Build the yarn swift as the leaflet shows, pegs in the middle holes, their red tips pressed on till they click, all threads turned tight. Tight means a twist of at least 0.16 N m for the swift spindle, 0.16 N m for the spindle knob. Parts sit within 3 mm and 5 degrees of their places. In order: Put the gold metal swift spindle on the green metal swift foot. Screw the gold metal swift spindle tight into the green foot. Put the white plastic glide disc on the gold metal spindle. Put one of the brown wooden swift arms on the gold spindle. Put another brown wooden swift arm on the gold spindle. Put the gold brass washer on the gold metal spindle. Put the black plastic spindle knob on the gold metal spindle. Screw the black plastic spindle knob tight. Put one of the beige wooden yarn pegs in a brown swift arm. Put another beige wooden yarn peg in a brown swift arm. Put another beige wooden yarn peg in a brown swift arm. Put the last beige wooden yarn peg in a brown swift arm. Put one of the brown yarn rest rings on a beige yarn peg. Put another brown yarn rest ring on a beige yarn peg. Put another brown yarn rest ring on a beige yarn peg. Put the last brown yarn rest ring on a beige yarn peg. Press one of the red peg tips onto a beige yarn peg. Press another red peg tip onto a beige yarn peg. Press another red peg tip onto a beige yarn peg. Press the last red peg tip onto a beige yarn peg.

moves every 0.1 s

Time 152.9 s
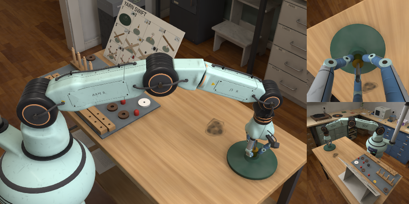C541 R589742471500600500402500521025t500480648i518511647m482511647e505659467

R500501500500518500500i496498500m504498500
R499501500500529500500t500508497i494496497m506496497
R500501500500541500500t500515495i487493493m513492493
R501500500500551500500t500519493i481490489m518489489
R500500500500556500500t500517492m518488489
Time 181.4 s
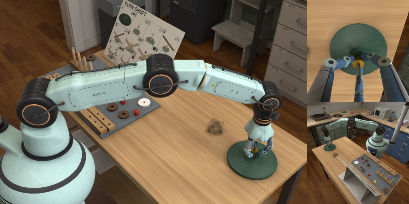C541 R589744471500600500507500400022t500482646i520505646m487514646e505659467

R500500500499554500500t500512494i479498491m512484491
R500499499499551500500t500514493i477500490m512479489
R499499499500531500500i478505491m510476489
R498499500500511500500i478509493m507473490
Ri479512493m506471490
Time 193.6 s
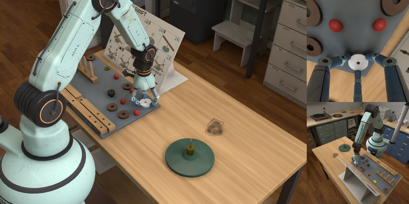C541 R490752547500600500585500552045t500472646i525515646m471517646e459616513

Rt500504499
hold
hold
R499494499
R500485497499499500500
R507473488499495500500
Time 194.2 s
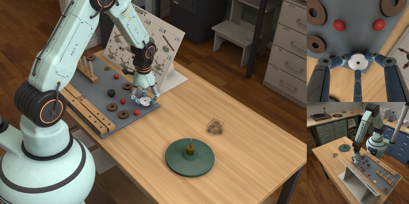C541 R490749547500600500585500553044t500472646i525514646m471517646e457614511

R514464477500490500500
R522465462500482501500
R528471451500475501500
R532477446500469500500
R532480444499466500500
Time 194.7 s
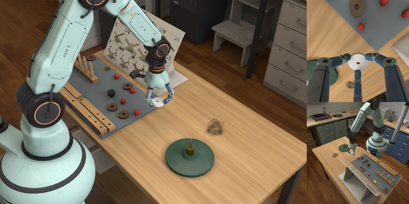C541 R504731523500600501554500584044t500472646i525514646m471517646e456603494

R532482443499465500500
R533482443500464500500
R533482443499464499500
R533483444499465499500
R533485444499464500500
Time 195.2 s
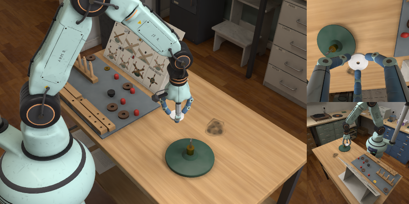C541 R522721492500600501489499599044t500472646i525514646m471517646e459600479

R531491447499465500500
R527500454499468499500
R520509466500473499500
R512513481499481500500
R505512492499489500500
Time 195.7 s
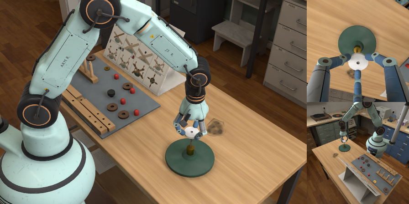C541 R533723473499600501445499584044t500472646i525514646m471517646e467604471

R501507498499495499500
R500503500i494498499
hold
R500501500500500500500
hold
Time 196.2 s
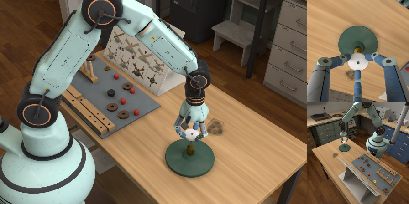C541 R533725473500600500441500581044t500472646i525514646m471517646e468605471

hold
hold
R500504498
R499507497
R499508498
R500508499
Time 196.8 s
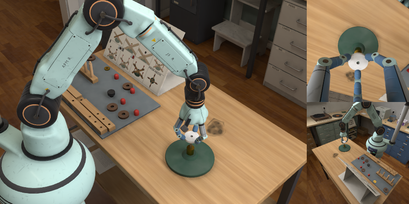C541 R533727472500600500441500581044t500472646i525514646m471517646e469606471

R500507500
R500505500
R500503500
hold
hold
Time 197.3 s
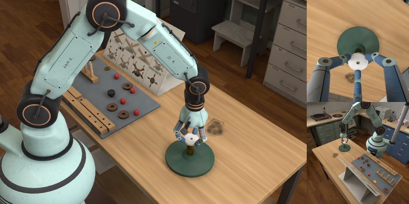C541 R533730472500600500441500581044t500472646i525514646m471517646e470607471

R500500500
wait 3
R500502501
R500504501
R500505500
R500504500
hold
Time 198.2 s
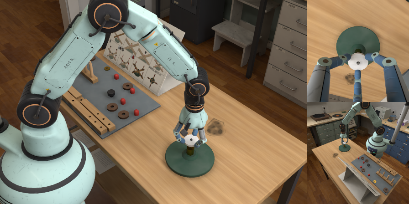C541 R533731472500600500441500581044t500472646i525514646m471517646e471608471

R500501500
hold
hold
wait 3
R500505500
R500510500
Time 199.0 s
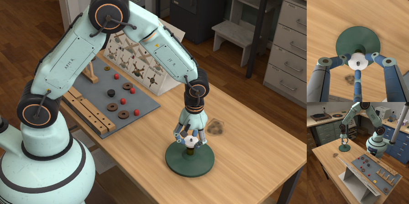C541 R533733472500600500441500581044t500472646i525514646m471517646e472608471

R500514500
R500515500
R500512500
R500507500
hold
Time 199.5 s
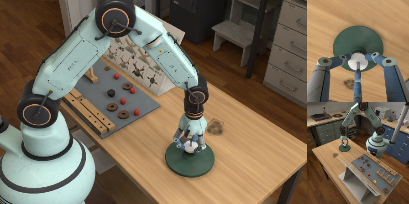C541 R533739472500600500441500581044t500472646i525514646m471517646e476611471

R500501500
hold
hold
Rt500502500i497499499m503498500
Rt500499500i499500500m501500500
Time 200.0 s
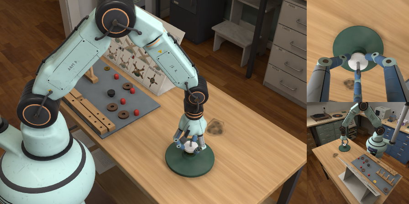C541 R533739472500600500441500581044t500472646i525514646m470517646e476611471

Rt500498500i502501500m498501500
Rt500496500i504502500m497502500
Rt500489500i511506500m491505500
hold
Rt500493500i506504500m497502500
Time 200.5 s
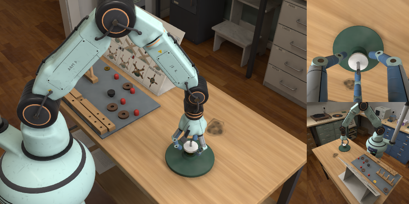C541 R533739472500600500441500581063t500462646i534519647m463521646e476611471

Rt500497500m501500500
hold
hold
R500494500t500488500i511506500m490506500
R499486500t500479500i518510500m482510500
R498475501m484509500
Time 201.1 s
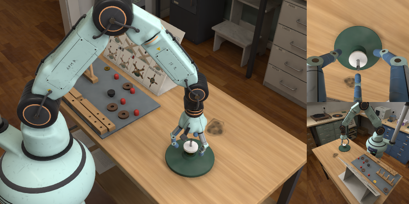C541 R533735472500600500441500581095t500444647i547527647m452528647e474610471

R494469505500499500500
R482472514500496501500
R469478523500493501500
R459487532500489500500
R452494536500486500500
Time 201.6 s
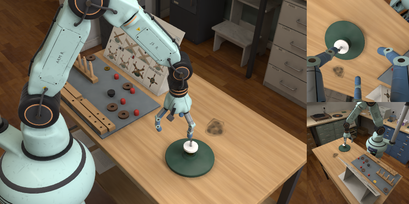C541 R518723484501600500431501572107t500438646i553531647m447531646e459600475

R449499538500483501500
R449502538501480501500
R449503538501478501500
R449503538500477501500
R448503539500476501500
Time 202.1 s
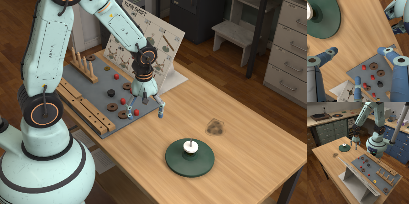C541 R489724505501600499408501540107t500438646i553531647m446531646e442594481

R449503538501477501500
R450503538501477501500
R449503539501477501500
R448504539501477501500
R448504539501477502500
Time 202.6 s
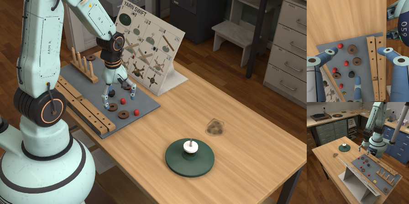C541 R464726523501600499400501502107t500438646i553531647m446531646e432592485

R449503538501477502500
R449503539501477501500
R449504539501477501500
R449505539500477502500
R451509537500478502500
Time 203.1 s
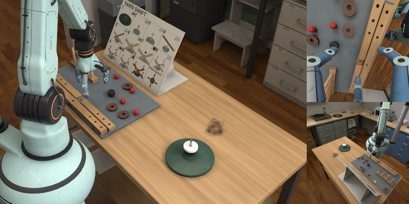C541 R433728546501600499410500456107t500438646i553531647m446531646e425594495

R455513535501481501500
R464518528501485501500
R475521520501488502500
R487518511501492501500
R495512504501495501500
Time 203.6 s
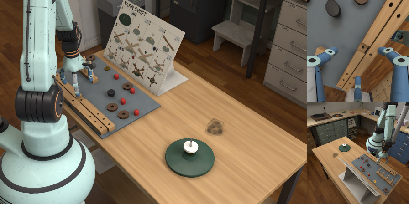C541 R419737557501600500423500436107t500438646i553531647m446531646e420600510

R499507501
hold
R500501501
hold
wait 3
R502504501
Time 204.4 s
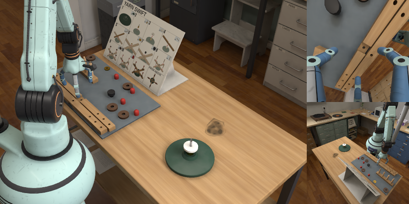C541 R419738557500600500424500435107t500438646i553531647m446531646e420601512

R503509502
R503515503
R502518502
R501515501
R500509500
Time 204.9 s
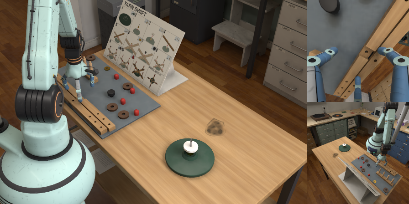C541 R420745558500600500424500435107t500438646i553531647m446531646e421606518

R500504500
R500501500
hold
hold
R504500503
R508500506
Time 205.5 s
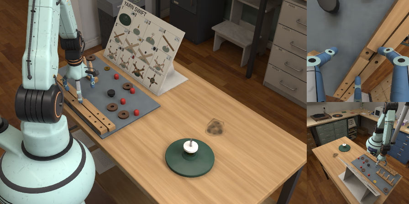C541 R420747558500600500424500435107t500438646i553531647m446531646e421607519

R510500508
R510500508
R508500507
R505500505
hold
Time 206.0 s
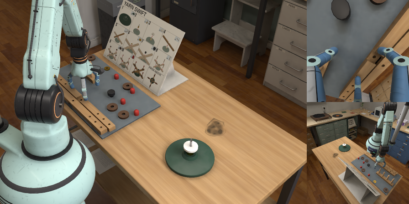C541 R425747562500600500424500435107t500438646i553531647m446531646e424608520

R500500500
R495500495
R490500492
R492501494
R497504497
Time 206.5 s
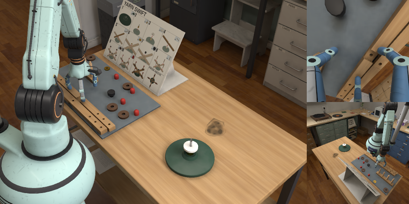C541 R423747560500600500424500435107t500438646i553530647m446531646e422607520

R500509499
R500514500i501502500
R500515499
R500515499
Ri500502502m500501502
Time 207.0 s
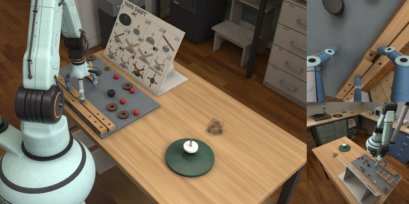C541 R422747560498600499424498435107t500438646i555530645m447530645e423608521

Ri499503503
Rm499502503
hold
Rt500511500
Rt500525501
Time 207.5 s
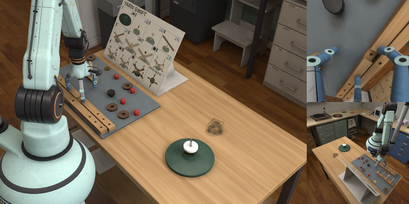C541 R422747560497600499424497435105t500441646i555530646m447530646e423608521

Rt500515504
Rt500522500
Rt500523498
Rt500525495
Rt500522495
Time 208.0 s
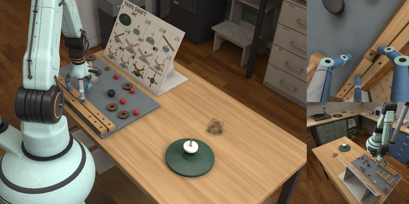C541 R422747560497600499424497435080t500478646i555530646m447530646e423608521

Rt500521494
Rt500520493
hold
hold
hold
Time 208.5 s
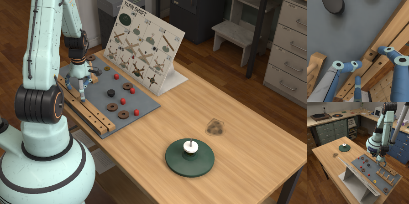C541 R422747560497600499424497435068t500504638i555530646m447530646e423608521

R501511499
R501506498
R501496498
R502484497t500504497
R508475493
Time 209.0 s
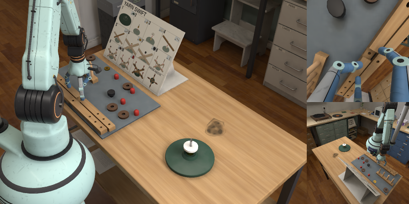C541 R423744560499600500424499435071t500505637i554532648m446532648e422605517

R515474487
R524478480
R531482474t500501500
R535486469
R537489467
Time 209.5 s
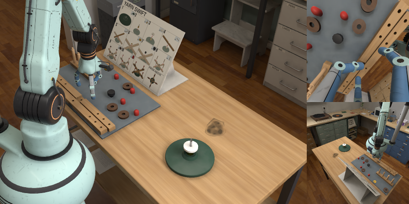C541 R439731546499600501424500435074t500509635i554533648m446532648e427597501

R537492468
R537493468
R538494467t500502497
R538494466499502499500t500502496
R538493468499510499500
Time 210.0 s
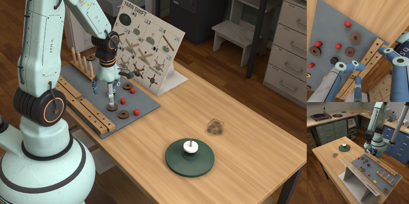C541 R460727528500600501422500438075t500511632i554533648m446532648e432593489

R538494468499517500500
R538494468499520500500
R538494467499521499500t500500499
R538494468499522499500t500501497
R538493468499525499500t500501497
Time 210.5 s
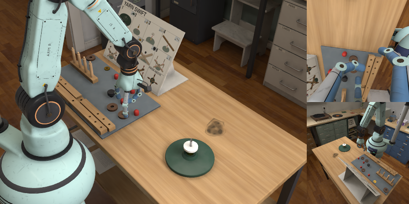C541 R480724511499600501404500473075t500511629i554533648m446532648e436592482

R539493467499535499500t500501497
R539494468498546500500
R538494468498552500500
R539494467499553499500
R539494467499553499500
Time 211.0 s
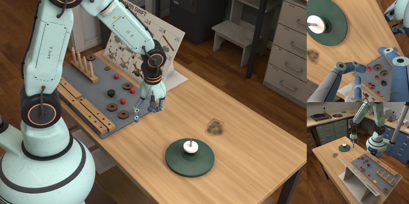C541 R501720493500600501418499557076t500512627i554533648m446532648e444593477

R539494467499553500500
R539494468499553500500
R539494468499552500500
R538496468499552500500t500500501
R537499468499552500500
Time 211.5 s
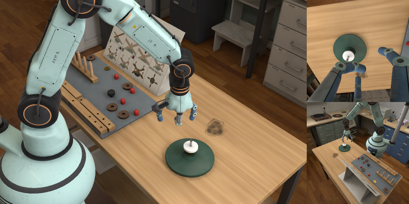C541 R522717475499600501503499600076t500512628i554533648m446532648e455598472

R532504472499550500500t500499501
R528508476499548500500t500499502
R520512483499540499500
R513515489499532499500t500500501
R506512495499521499500t500501498
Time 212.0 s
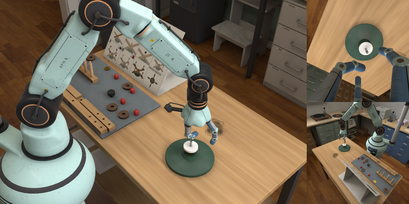C541 R534722465499600500571500570075t500511630i554533648m446532648e467604468

R502508498499512500500t500501497
R500504500500506500500
hold
hold
hold
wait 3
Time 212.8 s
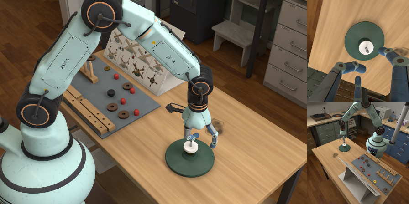C541 R534724465500600500577500564076t500512627i554533648m446532648e469605467

R500494500t500468517i487491499m514491499
R499488501500499500500t500437520i497497499m503497499
R495482507500497500500t500435515i503500499m498501499
R489479517500494500500t500462504
R479483530500489500500t500481499
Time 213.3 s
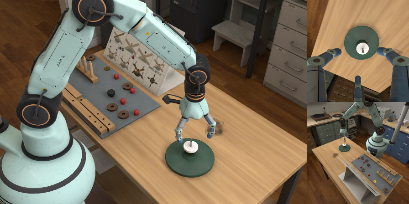C541 R531716470500600500572500570102t500445648i553530647m448530647e463602469

R471490540500484500500
R466497545500478500500
R462503546500472501500
R460506545500467501500
R459507543501464501500
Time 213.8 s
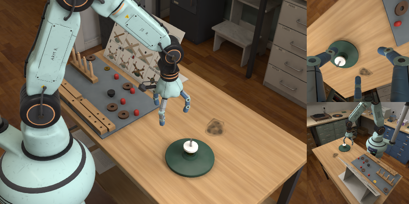C541 R511716494500600499529501596107t500438646i554531647m447531647e450596477

R457507541501462501500
R455507540501461501500
R454507538501460500500
R452507535501460501500
R451507533501461501500
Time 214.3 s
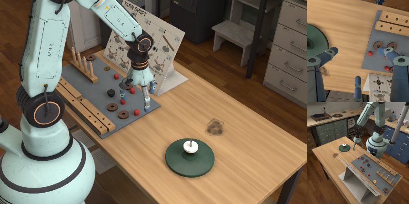C541 R485720515500600499457501590107t500438646i554531647m447531647e438593482

R449508532501461501500
R448507529501461501500
R447507527500461501500
R446508525500461501500
R445508523501461501500
